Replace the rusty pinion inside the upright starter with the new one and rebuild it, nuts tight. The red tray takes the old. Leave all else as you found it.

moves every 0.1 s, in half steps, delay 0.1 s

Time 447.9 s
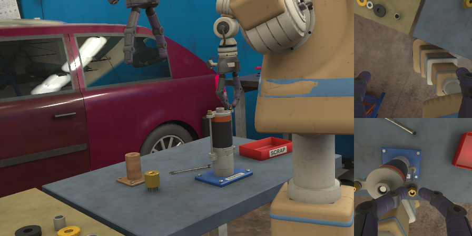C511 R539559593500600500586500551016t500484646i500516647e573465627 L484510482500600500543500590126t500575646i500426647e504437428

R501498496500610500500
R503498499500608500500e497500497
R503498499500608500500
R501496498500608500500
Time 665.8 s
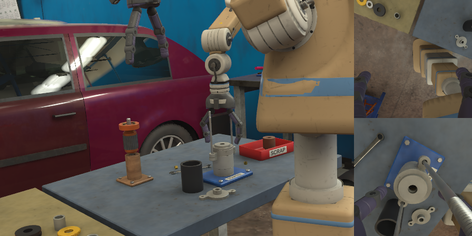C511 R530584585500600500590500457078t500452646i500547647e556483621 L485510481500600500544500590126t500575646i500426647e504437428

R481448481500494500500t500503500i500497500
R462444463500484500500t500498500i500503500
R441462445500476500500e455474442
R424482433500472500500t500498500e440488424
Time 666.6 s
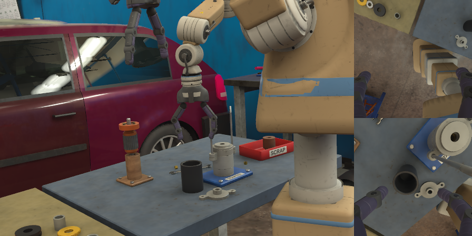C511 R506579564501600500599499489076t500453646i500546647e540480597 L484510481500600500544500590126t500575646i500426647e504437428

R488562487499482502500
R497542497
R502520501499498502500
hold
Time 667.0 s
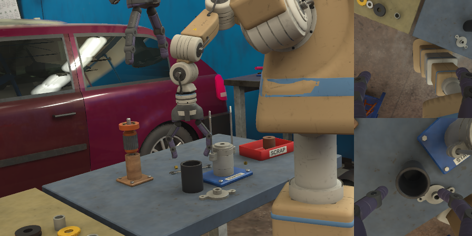C511 R504589562500600500600500497076t500453646i500546647e537487593 L485510481500600500544500590126t500575646i500426647e504437428

hold
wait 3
R503498503
hold
R504498501
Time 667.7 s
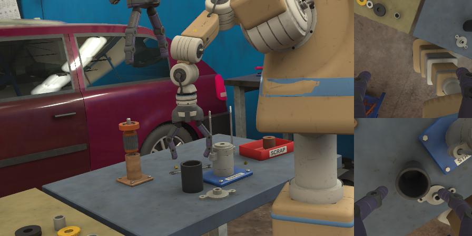C511 R504589562500600500600500497076t500453646i500546647e537487594 L485510481500600500544500590126t500575646i500426647e504437428

hold
hold
R504508501
R504518501
R504528501
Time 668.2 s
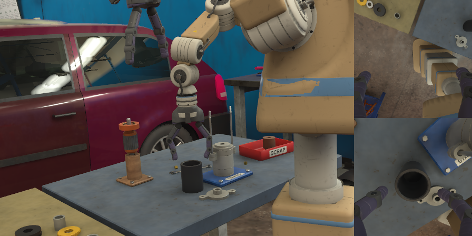C511 R504591562500600500600500497076t500453646i500546647e537489594 L485510481500600500544500590126t500575646i500426647e504437428

R504532501
R502528501
R502520501
R502510501
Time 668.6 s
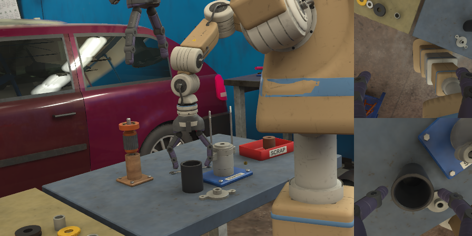C511 R504597563500600500600500497076t500453646i500546647e536494593 L484510481500600500544500590126t500575646i500426647e504437428

hold
R504498501
hold
Rt500505500i500495500
hold
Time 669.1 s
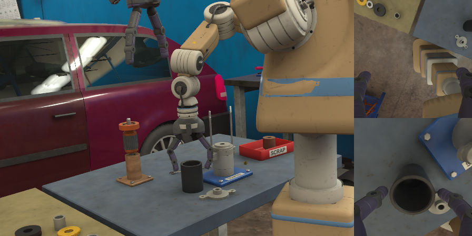C511 R505598563500600500600500497076t500453646i500546647e536494593 L485510481500600500544500590126t500575646i500426647e504437428

Rt500505500i500495500
Rt500504500i500495500
Rt500504500i500495500
Rt500505500i500495500
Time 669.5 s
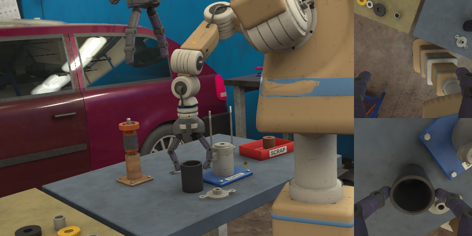C511 R505598563500600500600500497060t500460646i500537647e536494593 L485510481500600500544500590126t500575646i500426647e504437428

Rt500499500i500495500
Rt500504499i500494499
Rt500515497i500479495
Rt500526494i500466490
Rt500528493i500461487
Rt500529492i500460486
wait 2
R503480499
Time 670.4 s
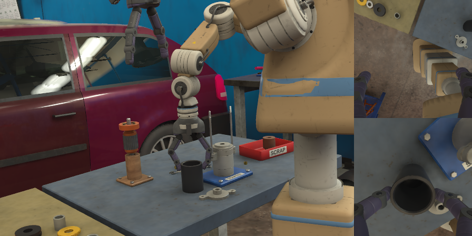C511 R505598563500600500600500497057t500463646i500536646e536494593 L485510481500600500544500590126t500575646i500426647e504437428

R504462501
R503432503500504500500
R509402505500508500500
R513386507500512500500
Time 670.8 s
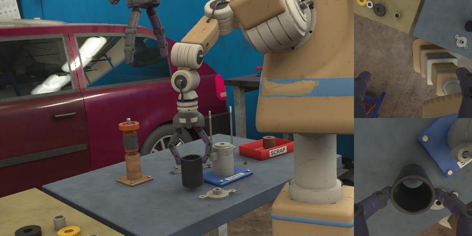C511 R505589563500600500600500495057t500463646i500536646e538486595 L484510481500600500544500590126t500575646i500426647e504437427

R516386510500514500500e526424516
R517388512500514500500e531428515
R518388515500516500500e535432515
R518388515501516498500e536436511
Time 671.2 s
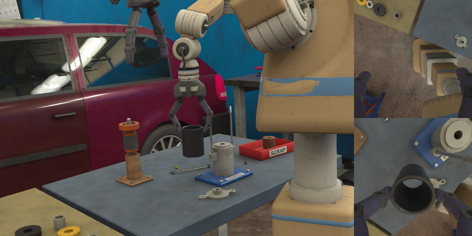C511 R508562566499600500599501483057t500463646i500536646e545470600 L485510481500600500544500590126t500575646i500426647e504437427

R521390514501514498500e538438507
R522392514500514500500e543438505
R527396520500516500500e552432502
R544416537498518499500e562442518
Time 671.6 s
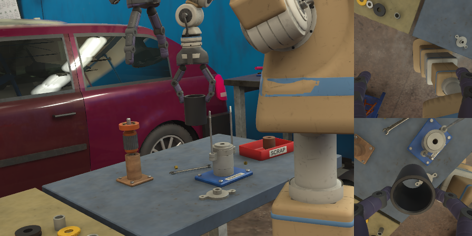C511 R512543569499600500597501474057t500463646i500536646e555456602 L484510481500600500544500590126t500575646i500426647e504437427

R562444552499518497500e568464541
R575474563501516498500e574478550
R576504565500514500500e570494555
R554546545500510500500e533520546
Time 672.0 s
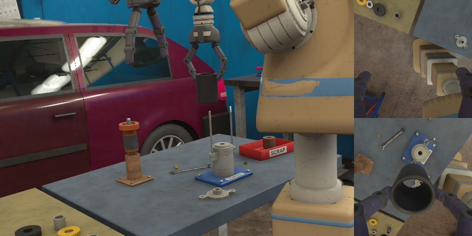C511 R527535582499600500592501461057t500463646i500536646e571451613 L485510481500600500544500590126t500575646i500426647e504437427

R530578523
R511594506501502498500
R503594499
R503582497
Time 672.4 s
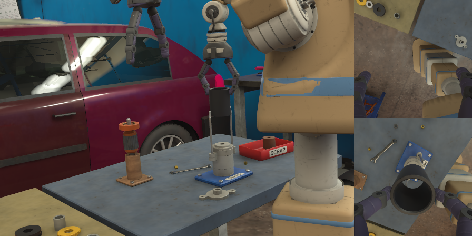C511 R530553585500600500591500458057t500463646i500536646e566462619 L485510482500600500544500590126t500575646i500426647e504437428

R503566497
R503546499
R503528499
R501510498
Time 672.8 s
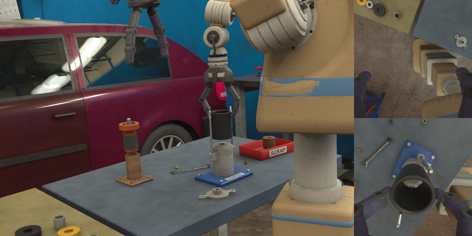C511 R530568585500600500591500459057t500463646i500536646e562470620 L485510481500600500544500590126t500575646i500426647e504437427

R501498498
hold
hold
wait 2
R501492496
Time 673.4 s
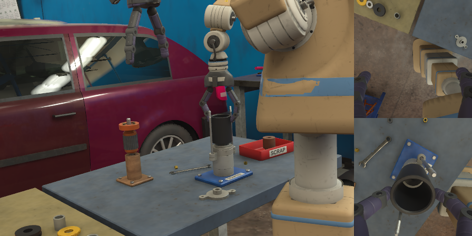C511 R530568585500600500591500459057t500463646i500536646e561470620 L485510481500600500544500590126t500575646i500426647e504437428

hold
hold
hold
R503500499
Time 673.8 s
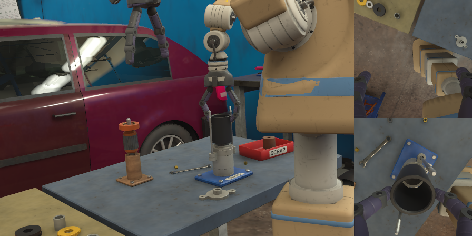C511 R530568585500600500591500459057t500463646i500536646e561470620 L485510481500600500544500590126t500575646i500426647e504437428

R504506499
R504506499
R503504499
R503504499
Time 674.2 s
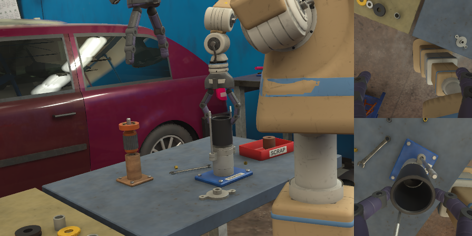C511 R531570585500600500591500459057t500463646i500536646e560472620 L485510481500600500544500590126t500575646i500426647e504437428

R503502499
R503498499
hold
hold
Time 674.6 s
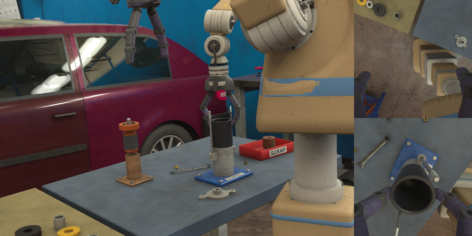C511 R530571585500600500591500459057t500463646i500536646e560473620 L485510481500600500544500590126t500575646i500426647e504437428

R503500499t500515497i500479495
Rt500501500i500500501
Rt500498500i500502500
Rt500496500i500504500
Rt500492500i500509500
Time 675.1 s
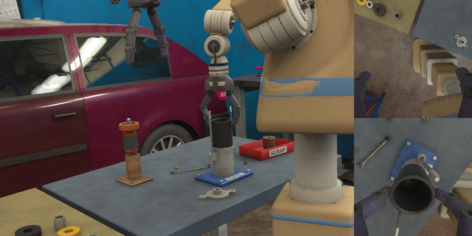C511 R530572585500600500591500459063t500460646i500539646e560473620 L485510481500600500544500590126t500575646i500426647e504437428

R503498499t500491500i500509500
Rt500495500i500506500
Rt500499500i500502500
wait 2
R503486499
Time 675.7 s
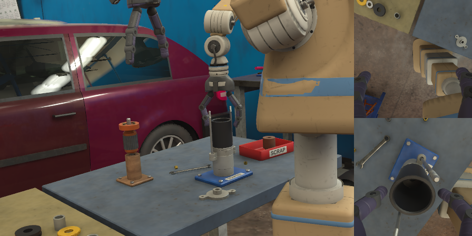C511 R531572585500600500591500459077t500453646i500547647e560473620 L485510481500600500544500590126t500575646i500426647e504437428

R503474499
R503454499
R501436498
R501426498
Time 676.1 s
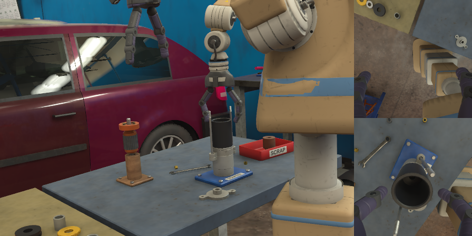C511 R530563585499600500591500459077t500453646i500547647e563467620 L485510481500600500544500590126t500575646i500426647e504437428

R503430499
R503444499e519464490
R503466499
hold
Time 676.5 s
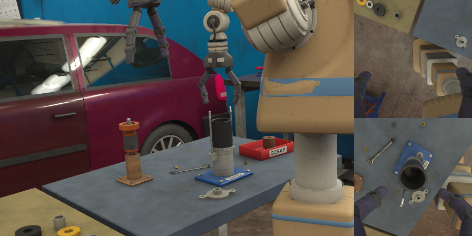C511 R531552585499600500591501459077t500453646i500547647e568460619 L485510481500600500544500590126t500575646i500426647e504437428

R502494501
hold
hold
hold
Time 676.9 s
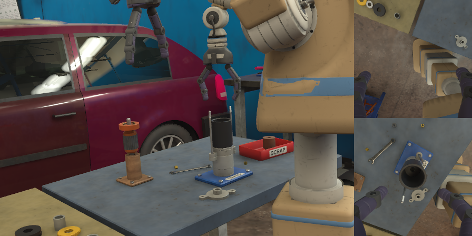C511 R531551585500600500591500459077t500453646i500547647e568460619 L485510481500600500544500590126t500575646i500426647e504437428

hold
hold
hold
R503500499
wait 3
B501500504
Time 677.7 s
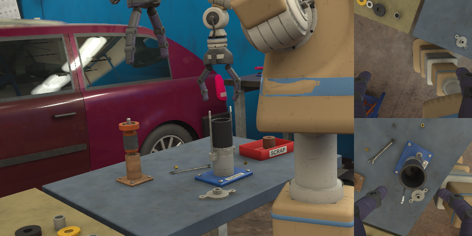C511 R531551585500600500591500459077t500453646i500547647e568460619 L485510481500600500544500590126t500575646i500426647e504437428

B502501516
B504503533
B506504549
R499496496 B508505560
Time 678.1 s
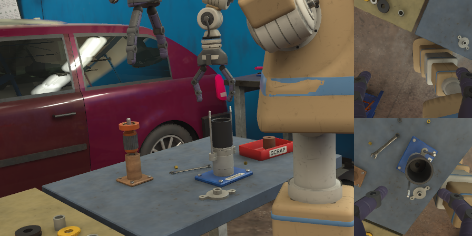C511 R519551579500600500595500469077t500453646i500547647e556460617 L485510471500600500534500594126t500575646i500426647e509437421

B509505565
B509505567
B508505560
R504498499500500500500 B507504551
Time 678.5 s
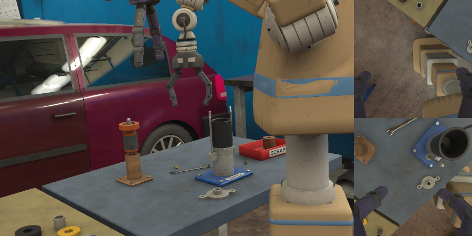C511 R503551567500600500599500485077t500453646i500547647e530460610 L488510455500600500517500598126t500575646i500426647e522437409

B505503537
B502502519
hold
hold
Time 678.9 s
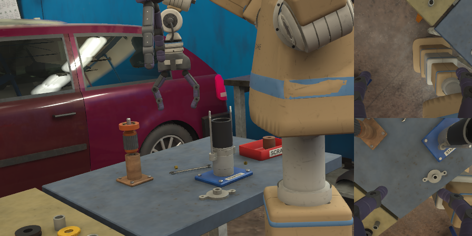C511 R497551561500600500600500493077t500453646i500547647e521460606 L490510448500600500510500599126t500575646i500426647e527437405

hold
hold
hold
hold
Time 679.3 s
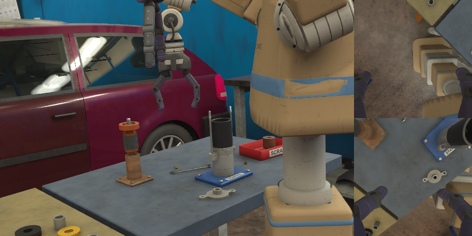C511 R497551562500600500600500492077t500453646i500547647e521460606 L490510449500600500510500599126t500575646i500426647e527437405

hold
R501498503t500502500i500499500
R490498509t500512500i500488500
R476498521t500512500
R452500538t500512500i500488500
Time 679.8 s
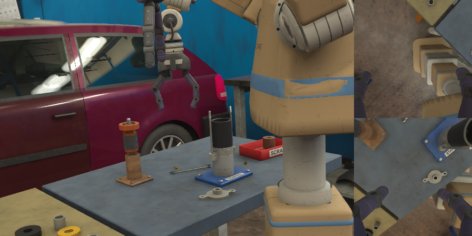C511 R496551563500600500600500492065t500459646i500541647e521461607 L490510449500600500510500599126t500575646i500426647e527437405

R433502552t500511500i500488500
R423502562t500512500i500488500
R420502565t500511500i500488500
R417500566t500506499i500490498
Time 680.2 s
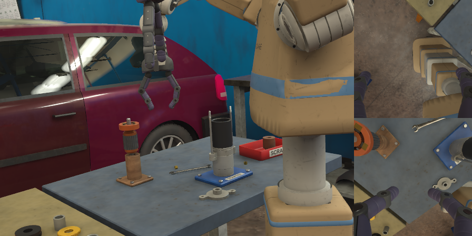C511 R481552574501600499600499492036t500474646i500527647e519464608 L490510449500600500510500599126t500575646i500426647e527437405

R419502567t500503500i500496500
R425504560t500507498i500490497
R432506554t500515495i500480492
R454512534t500503499i500495499
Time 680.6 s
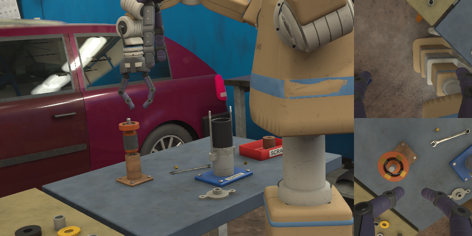C511 R463553588501600499600499492018t500482645i500517645e514468602 L490510449500600500510500599126t500575646i500426647e527437405

R474514518t500494502i500508503
R491510507
hold
hold
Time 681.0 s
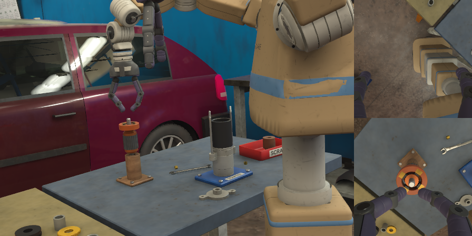C511 R458556592500600500600500492022t500480645i500519646e511470600 L490510449500600500510500599126t500575646i500426647e527437405

hold
hold
hold
R503508499
R503518499
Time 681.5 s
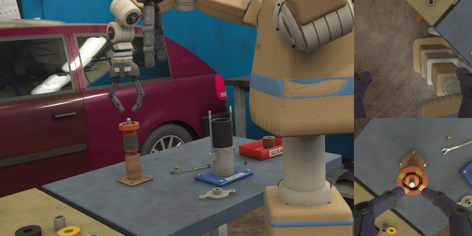C511 R458556592500600500600500492024t500479646i500520646e511471600 L490510449500600500510500599126t500575646i500426647e527437405

R503524499
R501526498e489528500
R503522499e490530503
R503516499
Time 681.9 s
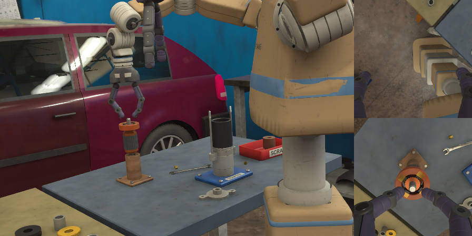C511 R458562592500600500600500492024t500479646i500520646e510476601 L490510449500600500510500599126t500575646i500426647e527437405

R504512499
R503508499
hold
hold
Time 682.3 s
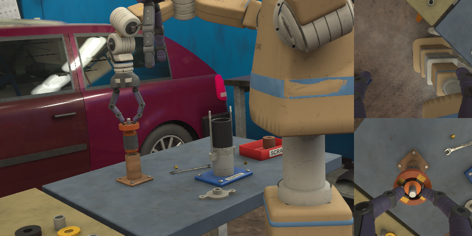C511 R458565592500600500600500492024t500479646i500520646e510477601 L490510449500600500510500599126t500575646i500426647e527437405

R504498499
hold
Rt500504500i500496500
hold
Rt500504500i500496500
Rt500504500i500496500
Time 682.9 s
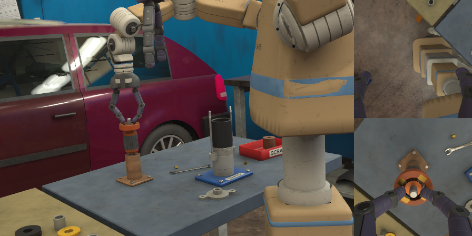C511 R458565592500600500600500492018t500483646i500517646e510477601 L490510449500600500510500599126t500575646i500426647e527437405

Rt500504500i500496500
Rt500504500i500495500
Rt500504500i500495500
R503496499t500503499i500494498
Rt500512494i500481491
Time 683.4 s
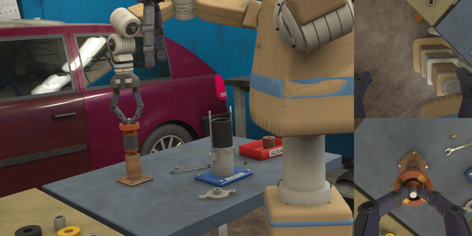C511 R458565592500600500600500492009t500487646i500513647e510477601 L490510449500600500510500599126t500575646i500426647e527437405

Rt500521489i500469482
Rt500523487i500466479
Rt500524487i500466479
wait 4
R504494499
hold
R503494497
hold
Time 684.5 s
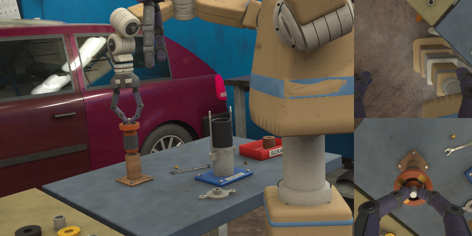C511 R458565592500600500600500492006t500489645i500512646e510477601 L490510449500600500510500599126t500575646i500426647e527437405

hold
R504484499
R504472499
R503456499
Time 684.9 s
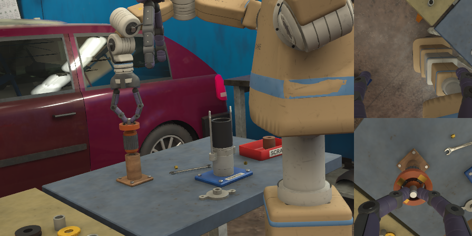C511 R458563592500600500600500492006t500489645i500512646e510476601 L490510449500600500510500599126t500575646i500426647e527437405

R503436499
R503426497
R503424497
R504430499
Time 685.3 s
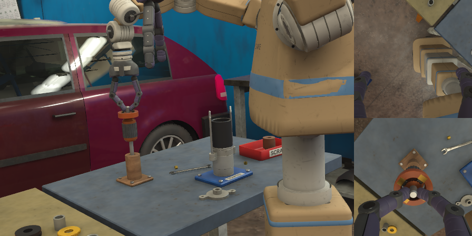C511 R458550592500600500600500492006t500489645i500512646e512469599 L490510449500600500510500599126t500575646i500426647e527437405

R504436499
R503450497
R503468497
R504482499
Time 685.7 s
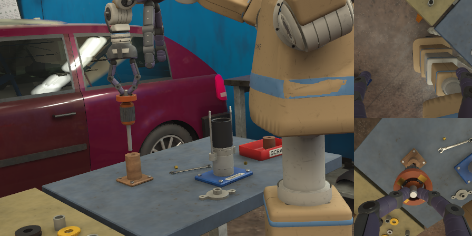C511 R458541592500600500600500492006t500489645i500512646e513464596 L490510449500600500510500599126t500575646i500426647e527437405

R504490499
hold
hold
hold
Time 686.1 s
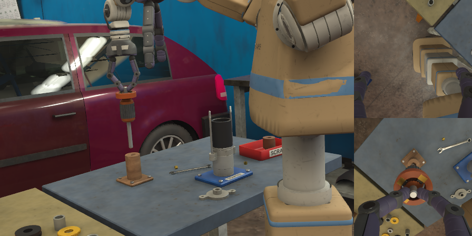C511 R457540592500600500600500492006t500489645i500512646e513464595 L490510449500600500510500599126t500575646i500426647e527437405

hold
R507496498
R507498498
hold
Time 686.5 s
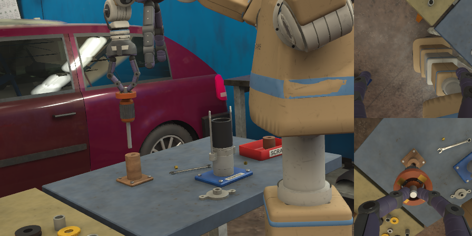C511 R458540592500600500600500492006t500489645i500512646e513464596 L490510449500600500510500599126t500575646i500426647e527437405

hold
hold
B500500497
B498499485
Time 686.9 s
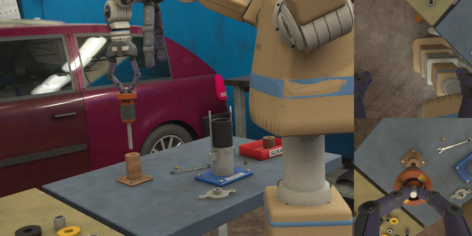C511 R458540592500600500600500492006t500489645i500512646e513464596 L490510449500600500510500599126t500575646i500426647e527437405

B495498469
B493497453
B491496441
B490496435
